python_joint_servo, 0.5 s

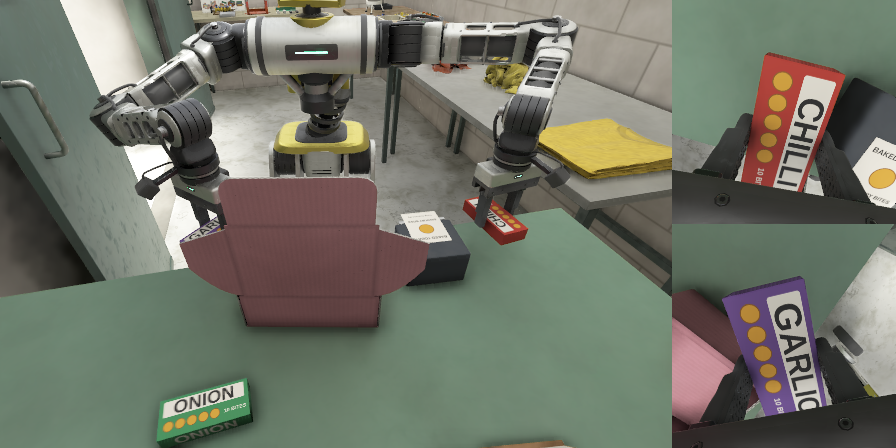R joints 70 35 -65 95 74 -104 87, 472 -163 126, 0 0 -100, -54 -84 0, 54. L joints 103 73 -112 106 -90 80 -128, 404 372 105, 0 1 -100, 34 -94 -1, 54. Torso joints 376. Base. Camera 968 77 537, -78 -3 -62, -2 100 -2
right.servo_j([1.215, 0.613, -1.128, 1.656, 1.290, -1.816, 1.512])
right.gripper.move(0.054)
left.servo_j([1.796, 1.283, -1.958, 1.847, -1.563, 1.390, -2.239])
left.gripper.move(0.054)
torso.move(0.376)
base.move(0.000, 0.000, 0.000)

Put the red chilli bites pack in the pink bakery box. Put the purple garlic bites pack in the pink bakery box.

right.servo_j([1.339, 0.259, -1.248, 1.299, 1.280, -1.756, 1.086])
right.gripper.move(0.051)
left.servo_j([1.780, 0.950, -1.899, 1.796, -1.486, 1.394, -2.098])
left.gripper.move(0.052)
